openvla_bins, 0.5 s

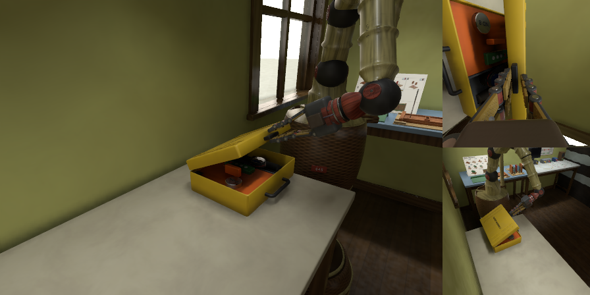R 168 -43 725, -65 25 71, -39 -92 -4, 17. Base. Camera 454, -2 -92 -38

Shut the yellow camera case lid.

147 193 139 167 109 169 33 128 128 128
